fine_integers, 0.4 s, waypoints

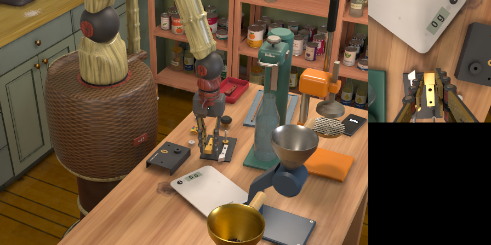R 456 64 56, 1 0 -100, -86 -50 -1, 22. Camera 1482 -1096 1116, -59 61 -53, 72 70 -1
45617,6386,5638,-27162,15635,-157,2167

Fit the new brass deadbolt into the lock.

45665,6437,5371,-27173,15602,-112,1382
